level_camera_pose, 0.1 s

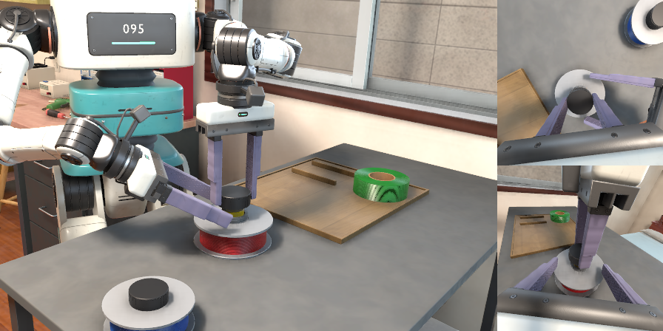R -45 368 856, 84 50 23, 26 0 -97, 109. L -14 349 865, 0 100 0, -87 0 -50, 60. Base. Camera 443, 1 32 95, 100 -4 0
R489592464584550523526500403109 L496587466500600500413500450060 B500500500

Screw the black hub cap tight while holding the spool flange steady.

R489593464584550523526500403109 L497588466500600500413500450049
